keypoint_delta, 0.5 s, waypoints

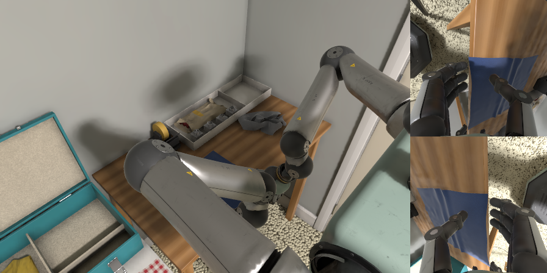R 175 852 622, -32 89 32, 63 45 -63, 42, tips 0 -30 145, 23 29 147, 0 29 147, -23 29 147. L 25 852 470, -33 89 31, -63 -45 63, 41, tips 0 29 145, 23 -29 147, 0 -29 146, -23 -28 147. Base. Camera 886, -2 69 72, 100 3 0

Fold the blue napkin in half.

R508520493498496501486494512t500504500i500496500m500497500r500496500 L507521493499496501487493512t500495500i500503500m500503500r500505500 B500500500
